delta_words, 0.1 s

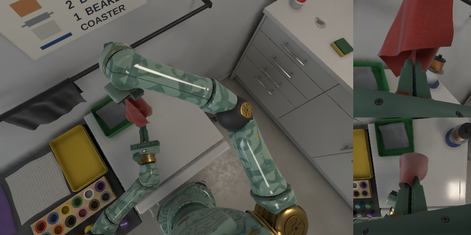R -140 523 248, -18 97 19, 72 0 69, 2. L -136 743 201, -18 0 98, 98 -5 18, 2. Base. Camera 1795, 0 95 31, 100 0 0

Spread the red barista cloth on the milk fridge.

R right 3 down 1 tipnear 1 cw 6 close 1 L right 1 up 2 near 7 ccw 1 tipright 1 open 2 B500500500
